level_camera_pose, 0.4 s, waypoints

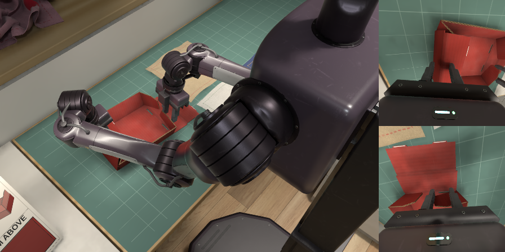R -40 935 770, -10 99 -8, 66 0 -75, 36. L -241 908 647, 15 97 17, 73 -22 65, 37. Base. Camera 979, 2 79 61, 100 -3 0
R490734443490599492566500425036 L440727412515597517573478565037 B500500500

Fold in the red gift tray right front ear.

R493732446494600494566500425036 L440729411515598514573480565036
